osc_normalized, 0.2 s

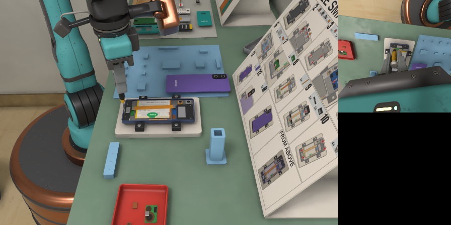R 376 -247 976, -1 0 -100, -65 76 1, 15. Camera 679 -702 1364, -30 69 -66, 93 37 -3

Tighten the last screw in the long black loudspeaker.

[-0.003, -0.004, 0.000, -0.001, -0.002, -0.644, 1.00]
